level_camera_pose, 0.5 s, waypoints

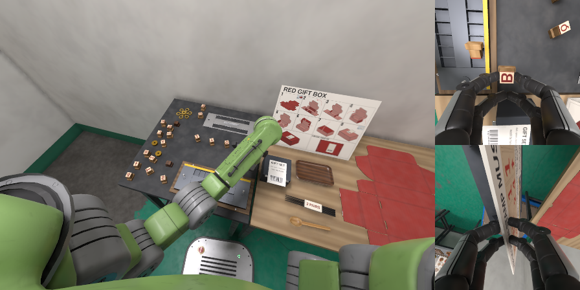R 655 442 -214, 34 93 -15, 0 16 99, 0, tips 18 -7 145, 18 7 146, -18 7 146, -18 -6 146. L 126 645 353, -11 99 8, 28 -5 96, 19, tips 18 16 147, 18 -19 147, -18 -7 143, -18 6 143. Base. Head 8 55. Camera 1559, 0 82 57, 100 0 0
R664610197534593485500516599000t500500500i500500500m500500500r500500500 L532661338489599508528495596019t500500500i500500500m500500500r500500500 B500500500 E500500

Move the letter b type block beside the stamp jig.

R664610197534593485500516599001t500523486i501464475m501465477r501538470 L536673349498600499528501596004t500489496i500517494m500504498r500495498
